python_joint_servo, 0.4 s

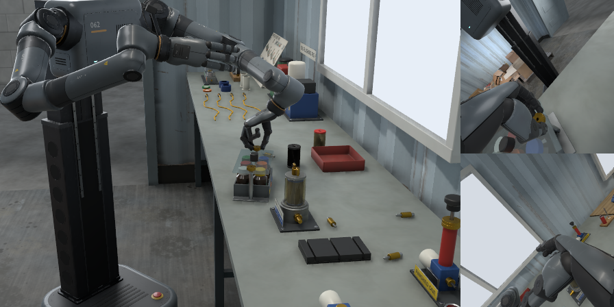R joints 34 46 -15 92 -79 47 -138, 613 -65 474, -8 97 -22, 100 7 -7, 96, tips 17 -13 122, 29 106 123, 6 107 125, -18 107 121. L joints 48 48 -51 76 100 -101 -118, 519 252 117, 0 -1 -100, 87 50 0, 18, tips 18 -28 124, 25 -62 125, 6 -64 124, -14 -43 56. Torso joints 758. Base. Camera 1546 -1157 692, -59 73 -33, 78 63 0
right.servo_j([0.601, 0.795, -0.267, 1.602, -1.377, 0.824, -2.416])
right.gripper.move(0.096)
right.move_thumb(0.017, -0.013, 0.122)
right.move_index(0.029, 0.106, 0.123)
right.move_middle(0.006, 0.107, 0.125)
right.move_ring(-0.018, 0.107, 0.121)
left.servo_j([0.834, 0.845, -0.896, 1.322, 1.749, -1.771, -2.055])
left.gripper.move(0.018)
left.move_thumb(0.018, -0.028, 0.124)
left.move_index(0.025, -0.062, 0.125)
left.move_middle(0.006, -0.064, 0.124)
left.move_ring(-0.014, -0.043, 0.056)
torso.move(0.758)
base.move(0.000, 0.000, 0.000)

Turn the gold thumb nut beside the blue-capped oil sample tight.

right.servo_j([0.598, 0.794, -0.265, 1.599, -1.372, 0.826, -2.423])
left.servo_j([0.889, 0.805, -0.967, 1.291, 1.714, -1.834, -2.194])
left.gripper.move(0.004)
left.move_thumb(0.016, -0.041, 0.120)
left.move_index(0.024, -0.056, 0.123)
left.move_middle(0.006, -0.060, 0.122)
left.move_ring(-0.013, -0.043, 0.056)
base.move(0.000, 0.000, -0.001)
